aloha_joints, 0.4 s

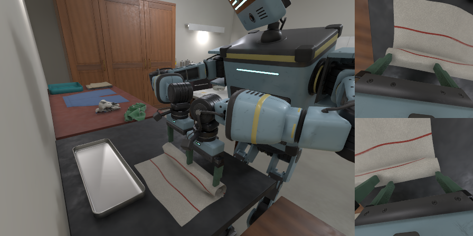R joints 97 29 -84 107 -101 93 -101, 439 -91 71, 0 0 -100, -2 -100 0, 108. L joints 102 23 -90 98 83 -87 75, 466 65 65, -1 -1 -100, -1 -100 1, 110. Torso joints 457. Base. Camera 794 375 422, -55 -75 -38, -81 59 1
[1.785, 0.408, -1.579, 1.716, 1.447, -1.515, 1.302, 1.00, 1.700, 0.498, -1.472, 1.869, -1.761, 1.616, -1.762, 0.98, 0.457, 0.000, 0.000, 0.000]

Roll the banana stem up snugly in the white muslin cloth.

[1.805, 0.369, -1.559, 1.592, 1.467, -1.537, 1.215, 1.00, 1.699, 0.468, -1.476, 1.753, -1.768, 1.597, -1.845, 0.98, 0.457, 0.000, 0.000, 0.000]
